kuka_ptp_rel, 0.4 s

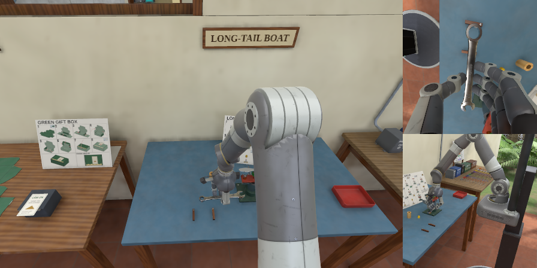R joints -3 31 3 118 -12 36 -9, 533 43 152, 1 0 -100, 99 12 1, 12, tips 0 -19 175, 30 17 177, 0 16 178, -30 15 178. Torso joints 807. Base. Camera 26 154 928, 78 -2 -63, -3 -100 0

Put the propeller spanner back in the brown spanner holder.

PTP_REL {A1 -9.08, A2 9.50, A3 -1.54, A4 -2.41, A5 3.17, A6 -7.90, A7 13.54}
GRIP(0.0)
